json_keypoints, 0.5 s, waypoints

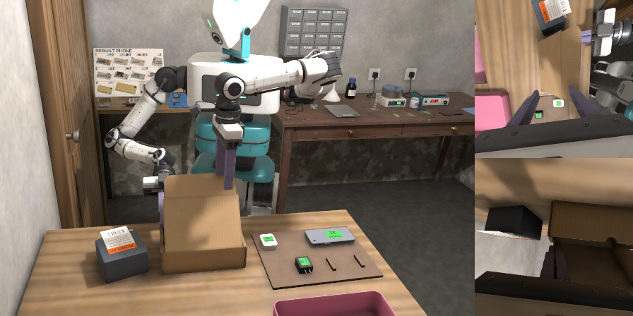R 528 -132 105, 90 26 -34, -26 96 3, 2. L 508 33 261, 4 -2 -100, -91 -41 -3, 76. Base. Camera 1541 173 818, -90 -9 -43, -12 99 4
{"right": {"points": [420.1, -163.3, 146.0, 531.3, -143.0, 104.3, 525.5, -121.6, 105.1]}, "left": {"points": [503.2, 35.2, 380.5, 464.0, 13.7, 259.2, 551.9, 53.1, 262.1]}, "base": [0.0, 0.0, 0.000]}

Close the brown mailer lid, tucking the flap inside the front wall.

{"right": {"points": [420.1, -163.1, 145.5, 531.3, -142.1, 104.2, 526.0, -122.7, 104.9]}, "left": {"points": [496.5, -8.7, 345.8, 450.8, -23.3, 225.7, 542.9, 5.3, 225.9]}}
